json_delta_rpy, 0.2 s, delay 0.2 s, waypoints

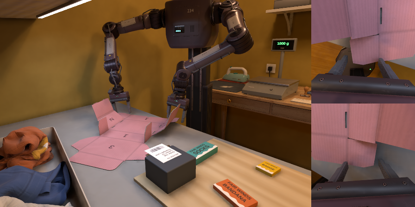R 380 -307 20, -1 16 -99, 31 -94 -15, 80. L 331 26 17, 4 -15 -99, -3 -99 15, 80. Base. Camera 1333 521 442, -81 -50 -29, -52 86 -4

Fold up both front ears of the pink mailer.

{"right": {"position": {"x": 0.0, "y": 11.7, "z": 0.0}, "rotation": {"roll": 0.3, "pitch": 0.1, "yaw": 0.1}, "grip": 0.73}, "left": {"position": {"x": 5.5, "y": -13.0, "z": 4.0}, "rotation": {"roll": -0.1, "pitch": -0.1, "yaw": -0.2}}, "base": {"forward": -0.2, "left": 0.3, "turn_left": 0.0}}
